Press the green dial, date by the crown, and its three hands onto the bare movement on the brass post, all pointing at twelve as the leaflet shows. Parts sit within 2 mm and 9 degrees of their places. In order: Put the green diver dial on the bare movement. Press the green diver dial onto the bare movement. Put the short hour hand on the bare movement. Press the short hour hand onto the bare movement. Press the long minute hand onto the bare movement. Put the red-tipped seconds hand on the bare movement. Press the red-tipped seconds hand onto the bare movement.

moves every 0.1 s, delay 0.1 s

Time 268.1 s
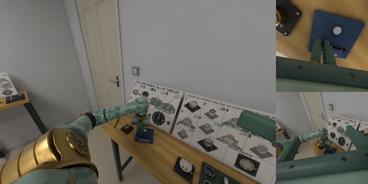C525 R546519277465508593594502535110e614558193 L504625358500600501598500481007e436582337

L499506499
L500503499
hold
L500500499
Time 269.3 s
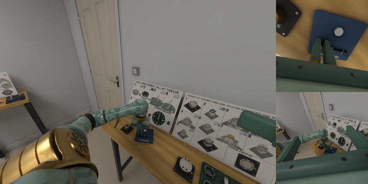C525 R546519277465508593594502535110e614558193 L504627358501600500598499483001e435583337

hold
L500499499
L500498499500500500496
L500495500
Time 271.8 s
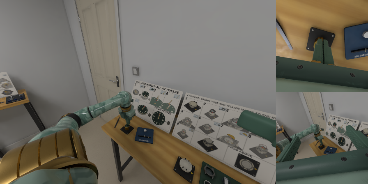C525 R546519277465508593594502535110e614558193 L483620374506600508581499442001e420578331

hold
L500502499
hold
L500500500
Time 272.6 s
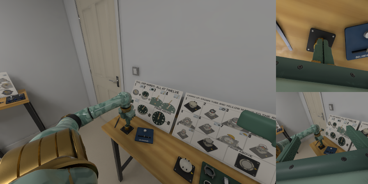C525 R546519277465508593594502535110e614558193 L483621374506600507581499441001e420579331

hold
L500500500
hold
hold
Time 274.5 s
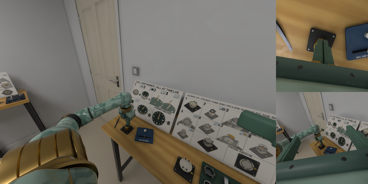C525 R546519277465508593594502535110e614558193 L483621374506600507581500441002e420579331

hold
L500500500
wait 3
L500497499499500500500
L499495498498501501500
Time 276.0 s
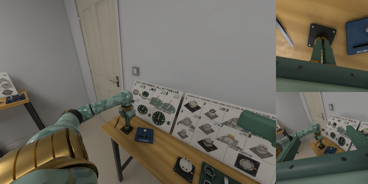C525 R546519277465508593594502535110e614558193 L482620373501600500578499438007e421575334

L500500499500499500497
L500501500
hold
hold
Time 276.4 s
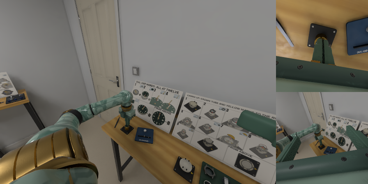C525 R546519277465508593594502535110e614558193 L482620373501600500579499438002e421575334

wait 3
L500500499500501501500e501504499
L499500499
L499501499
L499501499501500500500
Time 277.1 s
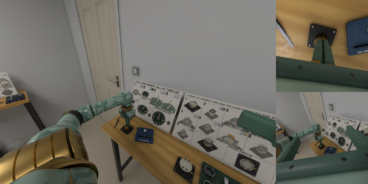C525 R546519277465508593594502535110e614558193 L482621373500600500578500438002e422576333

L500501500
hold
L500500500
hold
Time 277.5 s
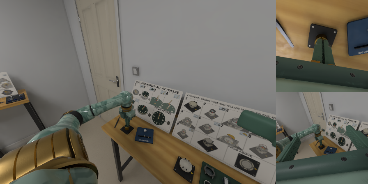C525 R546519277465508593594502535110e614558193 L482621373500600500578500438002e421576333

hold
hold
L500501499
hold
hold
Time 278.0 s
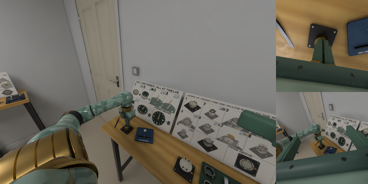C525 R546519277465508593594502535110e614558193 L482621372500600500578500438002e421576333

hold
hold
hold
hold
L500501499
L500502499
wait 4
L500500499
L500497499
L501495500
L502494502
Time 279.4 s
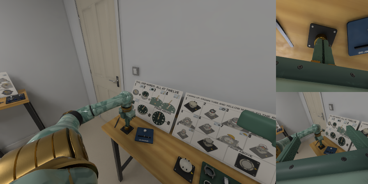C525 R546519277465508593594502535110e614558193 L482621372500600500578500438002e421576333

L503495505
L504495506
L504497504
hold
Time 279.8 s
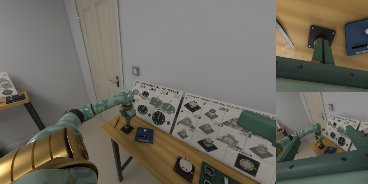C525 R546519277465508593594502535110e614558193 L483619374500600500578500438002e423575335

L500499500
hold
hold
hold
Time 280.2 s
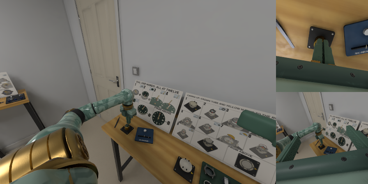C525 R546519277465508593594502535110e614558193 L484619374500600500578500438002e423575335

L500495499500500500507
L504490498502498499500
L516488493509492496500
L528489487515486493500e499507496
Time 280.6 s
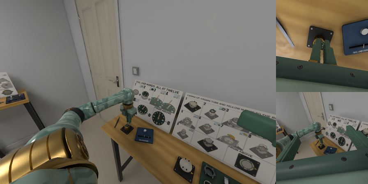C525 R546519277465508593594502535110e614558193 L485616374501600503580501440008e423573335

L537494480513482492500e509513499
L542500476507480493500e521514505
L541508474496480498500e533513511
L536514474487482502500e540512512
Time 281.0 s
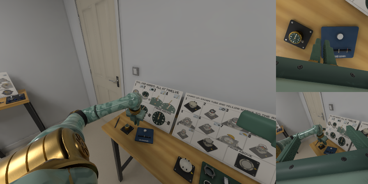C525 R546520278465508593594502535110e614558193 L501615365507598519593500463008e427577336

L527518479485486504500e536512508
L518519484488491503500
L509517491493495501500
L503512496
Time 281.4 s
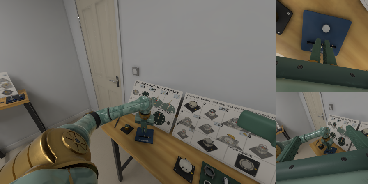C525 R546519277465508593594502535110e613558193 L511623357501600501598500481008e441582339

L500506499
hold
hold
hold
L499502499
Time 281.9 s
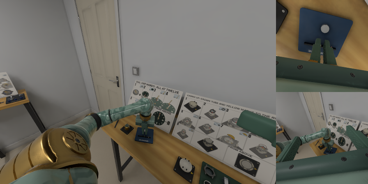C525 R546519277465508593594502535110e614558193 L511625357501600500598499481008e442584338

L499505499
L499505499500499501500
L500503499
L500501499
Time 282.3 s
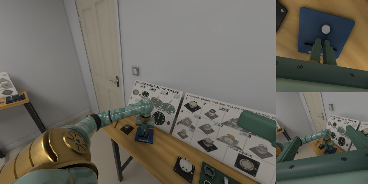C525 R546519277465508593594502535110e614558193 L511627357500600500598500482008e442585338

hold
hold
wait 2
L500500500500500500497
hold
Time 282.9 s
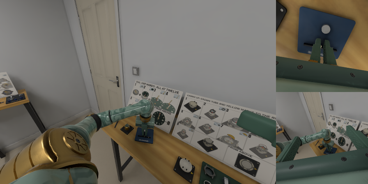C525 R546519277465508593594502535110e614558193 L511627357500600500598500482008e442585338

hold
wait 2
L500498499
L500495499
L499488500
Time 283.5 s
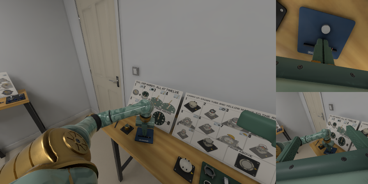C525 R546519277465508593594502535110e614558193 L511627357500600500598500482001e442585338

L499483500
L500486500
hold
hold
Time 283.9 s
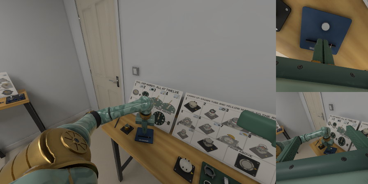C525 R546519277465508593594502535110e614558193 L511622357500600500598500482001e442581340

hold
L499495500501501499500
L497490502502502499500
L487486510508507497500e483496497
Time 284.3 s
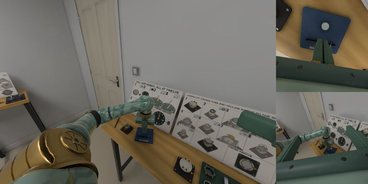C525 R546519277465508593594502535110e613558193 L511620357501600501598499481001e441581340

L476485520515513495500e468496491
L467487526516517496500e460493487
L463490527513520498500e459489485
L462498525503521502500e468488488
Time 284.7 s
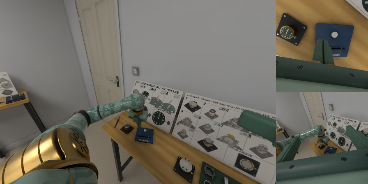C525 R546519277465508593593502535110e614558193 L500615365508598518593499463001e430578337

L462505522494520505500e481491493
L468510518489517506500e493496497
L475512512490513506500e500499500
L486510506494507504500
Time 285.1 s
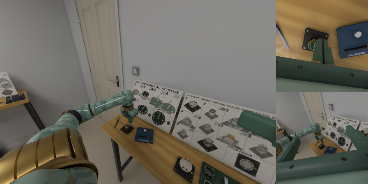C525 R546519277465508593594502535110e614558193 L486617374507599508579500439001e421575333

L495508501
hold
hold
L500500500500500500500
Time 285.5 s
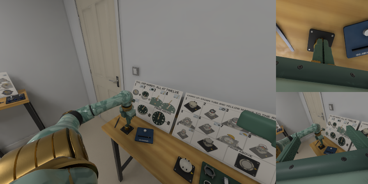C525 R546520277465508593594502535110e614558193 L484620375504600505577500436001e421576333

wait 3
L500501499
L500502499500499501500
L500502500
L500500500500500500500
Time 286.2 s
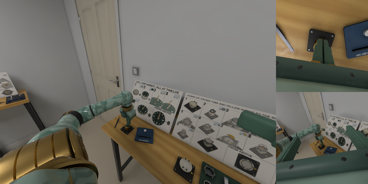C525 R546519277465508593594502535110e614558193 L484621375504600505577500436001e422576333

hold
hold
hold
L500500500500499500500
hold
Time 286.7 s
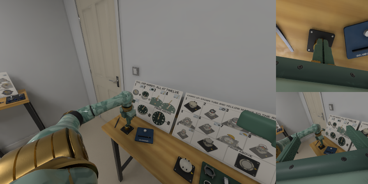C525 R546519277465508593594502535110e614558193 L484621375504600505577500436001e422576333

L499501500
hold
hold
L500500500
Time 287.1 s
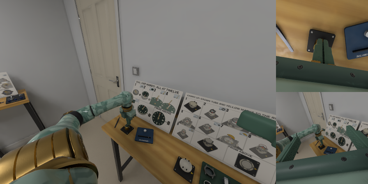C525 R546519277465508593594502535110e614558193 L484621375504600505578500437001e422577333

hold
hold
hold
L500500499
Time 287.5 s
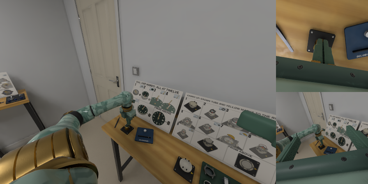C525 R546519277465508593594502535110e614558193 L484621375504600505578500437001e422577333

hold
hold
hold
L500499500500500500507
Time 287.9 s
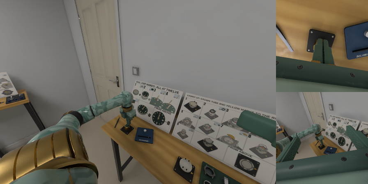C525 R546520277465508593594502535110e614558193 L484621375504600505578500437001e422577333

hold
hold
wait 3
L499498498499500500500
L497496496498500501500
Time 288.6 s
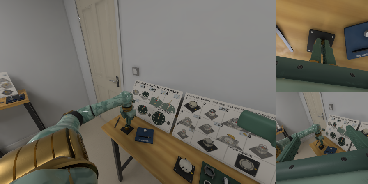C525 R546519277465508593594502535110e614558193 L484621375504600504578500437006e422576333

L495496494497500502500
L494498493496499502500
hold
L498500498499500501500
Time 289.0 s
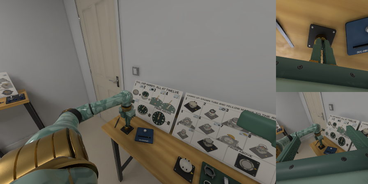C525 R546519277465508593594502535110e614558193 L482620373502600500578499438006e421574334

hold
L500499500500500500497
hold
hold
